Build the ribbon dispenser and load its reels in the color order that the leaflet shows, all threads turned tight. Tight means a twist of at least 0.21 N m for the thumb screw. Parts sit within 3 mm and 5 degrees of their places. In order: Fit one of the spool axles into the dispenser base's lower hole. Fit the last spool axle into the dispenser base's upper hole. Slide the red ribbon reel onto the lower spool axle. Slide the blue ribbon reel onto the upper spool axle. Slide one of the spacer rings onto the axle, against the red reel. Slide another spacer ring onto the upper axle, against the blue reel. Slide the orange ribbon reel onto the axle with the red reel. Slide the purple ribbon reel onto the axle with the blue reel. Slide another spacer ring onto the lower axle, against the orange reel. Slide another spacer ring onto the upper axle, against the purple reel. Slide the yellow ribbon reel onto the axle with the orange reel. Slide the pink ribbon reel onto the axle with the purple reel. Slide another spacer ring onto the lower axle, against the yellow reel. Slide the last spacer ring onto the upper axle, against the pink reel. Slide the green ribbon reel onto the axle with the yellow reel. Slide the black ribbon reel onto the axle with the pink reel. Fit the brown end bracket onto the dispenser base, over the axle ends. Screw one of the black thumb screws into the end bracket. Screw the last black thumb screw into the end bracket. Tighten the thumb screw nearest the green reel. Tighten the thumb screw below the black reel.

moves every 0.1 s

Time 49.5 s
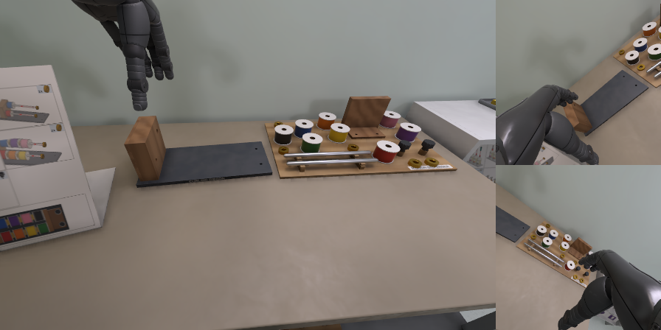C540 R581503305500600500496500600096t515488623i521606624m504606625r487607622l472604602e619505235 L467525326500600500504500400096t515512623i521394624m504394625r487393622l472396602e404510268 E498522

R499499499 L499499499
Rt500506501i500494501m500494500r500494500l500496502 L497499495
R499499499499500500500t500511501i500489501m500488500r500488500l500491504 L494499490501501500500
Rt500511501i500488501m500488500r500488500 L490498482503502499500
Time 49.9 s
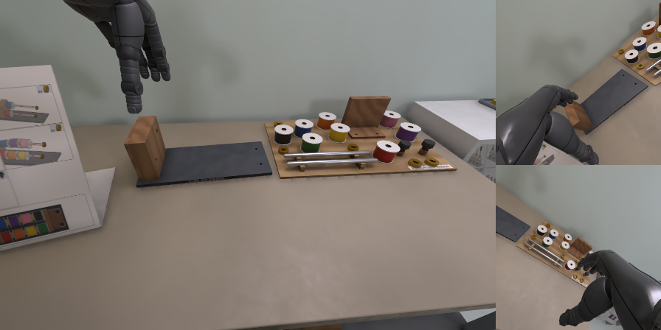C540 R581503305499600499496501600085t515496624i521596626m504597625r488597622l472598605e619505235 L466525324500600501503501400096t515512623i521394624m504394625r487393622l472396602e402510267 E498522

R498498498501500500500t500512500i500488500m500488500r500488500 L486498475504503499500
Rt500512500i500489500m500488500r500488500l501495503 L482498467505504499500
Rt500512500i500489500m500488500r500488500l501490503 L478499461506505499500
Rt500512500i500489500m500488500r500488500l500485502 L476499457507506499500e464512469
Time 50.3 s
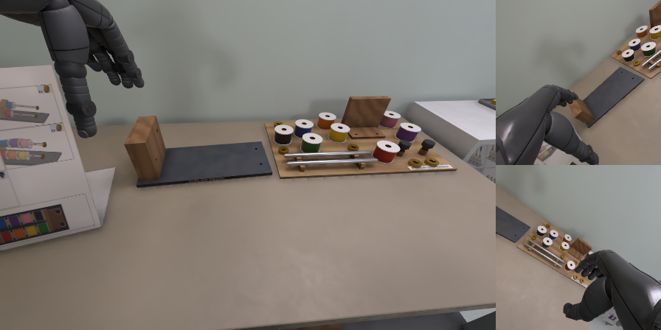C540 R581502305499600500496500600056t515511624i521582626m504582625r488582622l473588609e620505235 L458525310502600509497509400096t515512623i521394624m504394625r487393622l472396602e391514260 E498522

Rt500511500i500488500m500488500r500488500l500485501 L475499455507506498500
Rt500510500i500488500m500488500r500488500l500488500 L475498453507506498500
Rt500509500i500494500m500493500r500495500l500489500 L474499453507506499500
Rt500508500i500494500m500495500r500495500l500495500 L474499453506506499500
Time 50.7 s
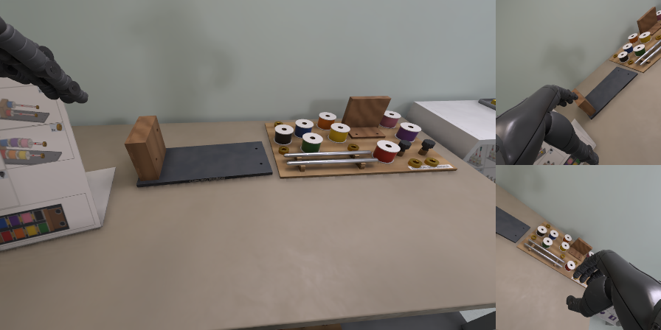C540 R581502305499600500496500600031t515523625i521570626m504570625r488571622l472571609e620505235 L448525292505598520488520403096t515512623i521394624m504394625r487393622l472396602e377520245 E498522

Rt500503499i500495499r500496500l500496500 L474499453506507499500
Rt501515496i500488497m500494498r500497500 L475499454506507499500
Rt500501500i500498500m500499500 L475499454507506499500
Rt501511497i500495499m500497499 L475498453507506498500
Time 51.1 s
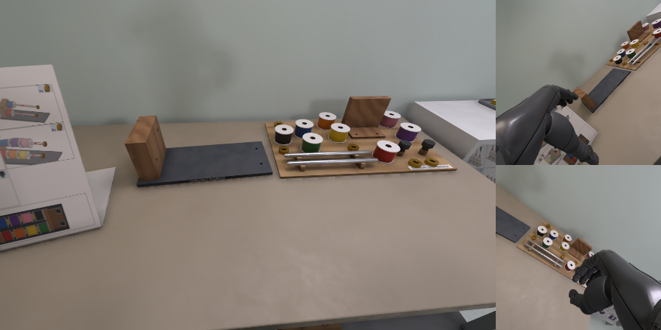C540 R581502305499600500496500600017t515531623i521562625m504566625r488567622l472569609e620505235 L438525274509595529481531407096t515512623i521394624m504394625r487393622l472396602e367532228 E498522

Rt499495502i500505501m500501501 L475498453507506498500
L474498453507507499500
Ri500505501 L474499454506507499500
L475499454506506499500e500538456
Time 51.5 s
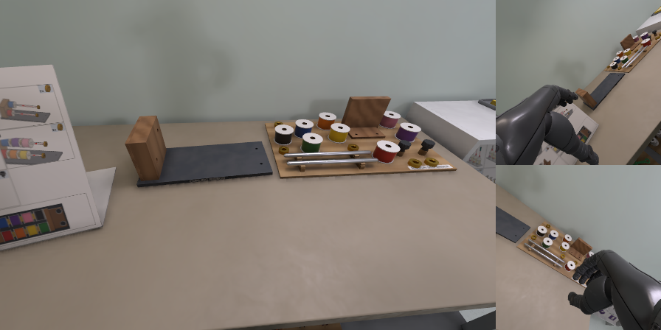C540 R581502306499600500496500600022t515528624i521566625m504566625r488567622l472569609e620505236 L428525255514591538473541413096t515512623i521394624m504394625r487393622l472396602e363547210 E498522

Re500499499 L476498455506506499500e504537455
R501499499 L478498459506506499500
L481499466505505499500e508529466
L486498474504504499500e508520475
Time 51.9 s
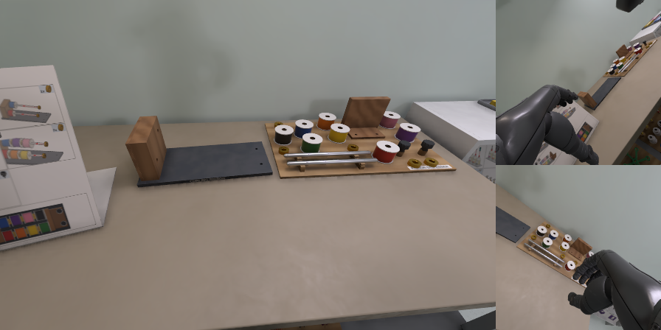C540 R581502306499600500496500600023t514528624i521566625m504566625r488567622l472569609e620505236 L419525240518587545468549419096t515512623i521394624m504394625r487393622l472396602e365561193 E498522

L490499481502503500500
L494499488501502500500
L497499494
L499499499
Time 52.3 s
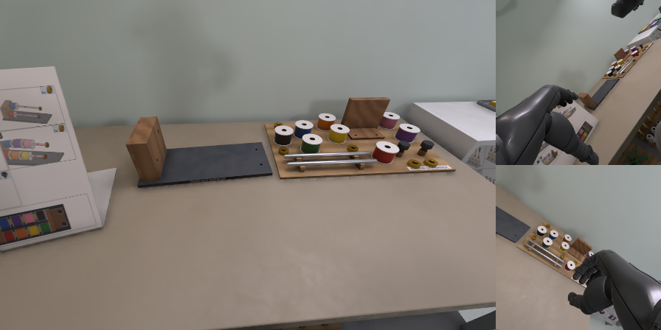C539 R581503306499600500496500600023t514528624i521566625m504566625r488567622l472569609e620505236 L417525236520587546466550420096t515512623i521394624m504394625r487393622l472396602e367566189 E498522

hold
hold
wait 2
R501499499
L501498500
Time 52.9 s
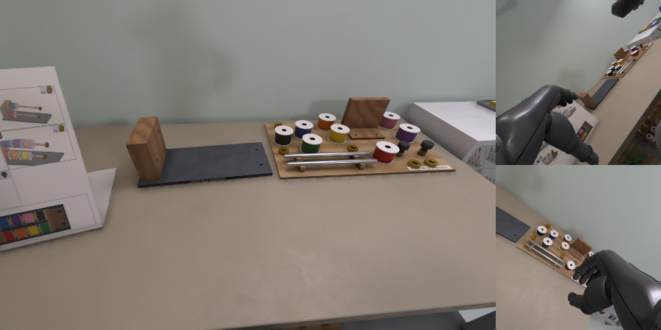C540 R581503306499600500496500600023t514528624i521566625m504566625r488567622l472569609e620505236 L417525236520587546466550420096t515512623i521394624m504394625r487393622l472396602e367565189 E498522

hold
R500499500
hold
B500499501
B499492510
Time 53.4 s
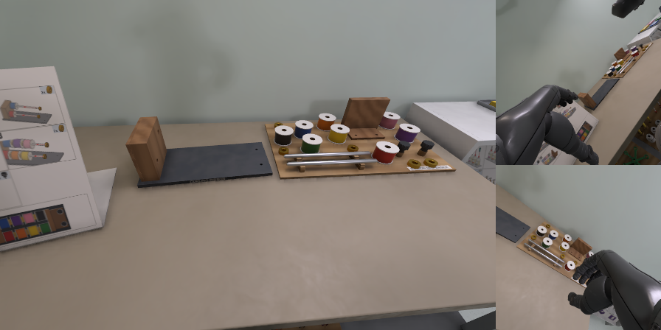C540 R581503306499600500496500600023t514528624i521566625m504566625r488567622l472569609e620505236 L417524236520587546466550420096t515512623i521394624m504394625r487393622l472396602e367565189 E498522

B498480525
B498467541
B497456554
B497448565
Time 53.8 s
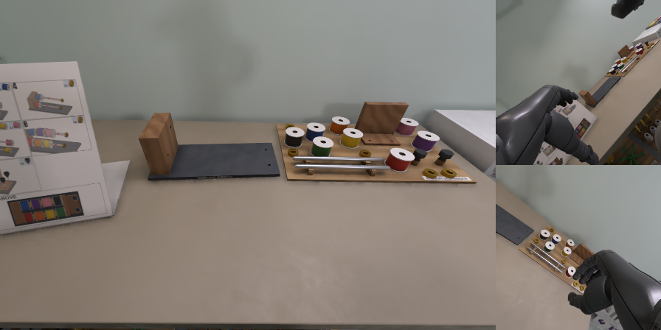C539 R581503306499600500496500600023t514528624i521566625m504566625r488567622l472569609e621506236 L418524236520587546466550420096t515512623i521394624m504394625r487393622l472396602e367564190 E498522

L501499499 B497443571
B498443571
B498445568
B498451561
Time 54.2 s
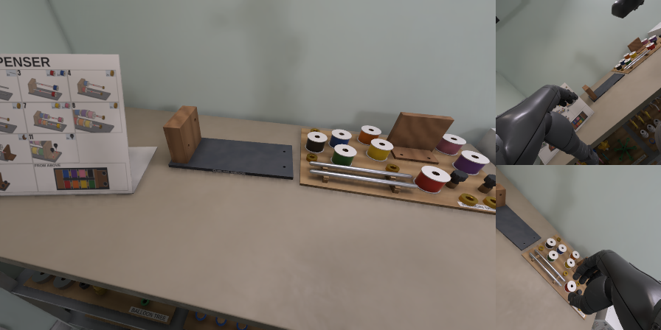C539 R581503306499600500496500600023t514528624i521566625m504566625r488567622l472569609e619505236 L417524236520587546466550420096t515512623i521394624m504394625r487393622l472396602e366565189 E498522

B497461549
B498473535
B499487517
hold
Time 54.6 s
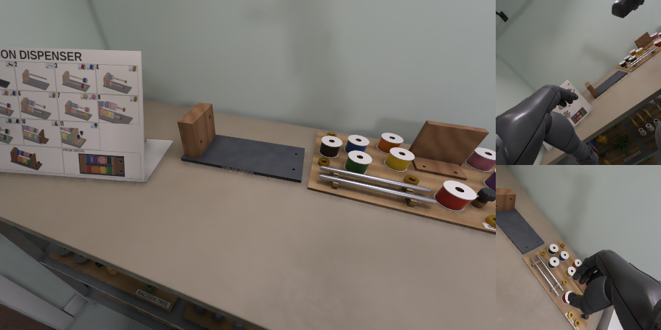C539 R580503306499600500496500600023t514528624i521566625m504566625r488567622l472569609e618505236 L416524236519587546466550420096t515512623i521394624m504394625r487393622l472396602e365565189 E498522

hold
hold
hold
hold
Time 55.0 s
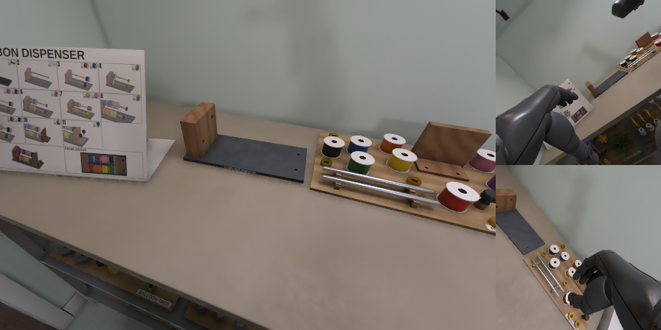C540 R581503306499600500496500600023t514528624i521566625m504566625r488567622l472569609e620505236 L417524236520587546466550420096t515512623i521394624m504394625r487393622l472396602e367565189 E498522

hold
hold
hold
E488499
E462497
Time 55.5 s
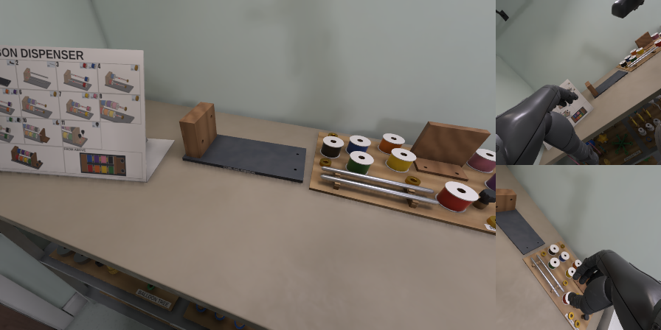C539 R580503306499600500496500600023t514528624i521566625m504566625r488567622l472569609e620505237 L417524236519587546467550420096t515512623i521394624m504394625r487393622l472396602e367565188 E497522

E434494
E419493
E426494
E451496
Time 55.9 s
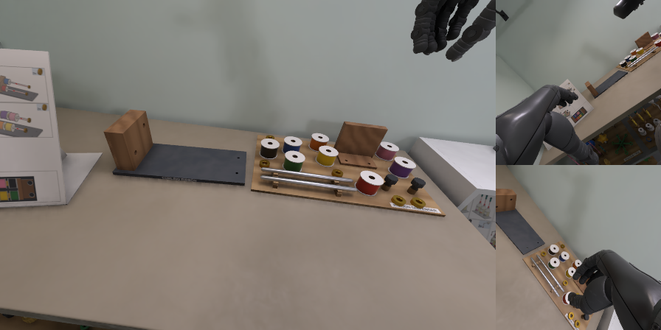C537 R556504325499600500469500595023t514528624i521566625m504566625r488567622l472569609e612506268 L417525213506587549490550414096t515512623i521394624m504394625r487393622l472396602e382566154 E481520

hold
hold
hold
hold
hold
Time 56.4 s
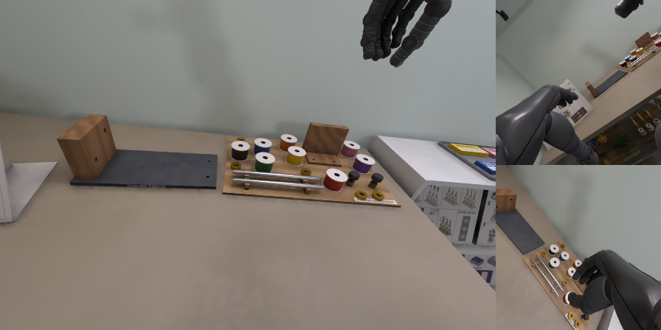C536 R547504329499600500461500592023t514528624i521566625m504566625r488567622l472569609e609507277 L419526206502587550497550413096t515512623i521394624m504394625r487393622l472396602e388566144 E476520

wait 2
R500499500500500501500
R500499500500501502500
R499498500501501505500
R498497499501502507500e506501494
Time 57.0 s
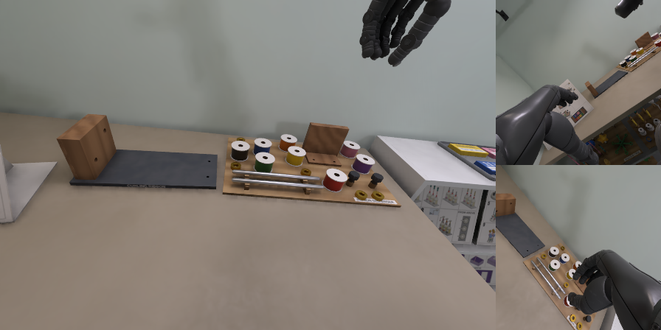C536 R547504329495600501462498593023t514528624i521566625m504566625r488567622l472569609e609507277 L419526206502587550497550413096t515512623i521394624m504394625r487393622l472396602e389566144 E476520

R497496499501502509500
R496495499500503512500e508502491
R495495500500503515500e510504490
R494493499500504517500e511505488
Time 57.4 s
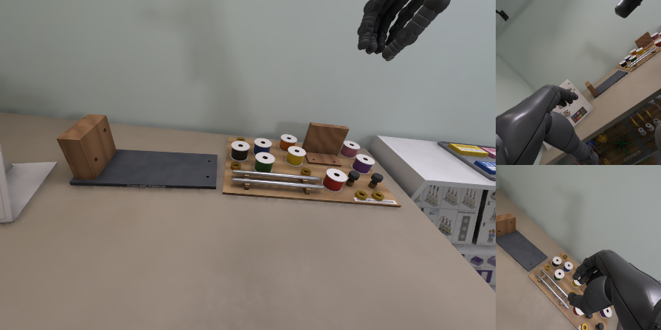C536 R544502329477597502467491594023t514528624i521566625m504566625r488567622l472569609e613508274 L419526206502587550497550413096t515512623i521394624m504394625r487393622l472396602e388566144 E476520

R494491498500504519500e513507488
R493489498499504522500e514509488
R493487497498504525500e515510487
R493486497496504528500e516513487
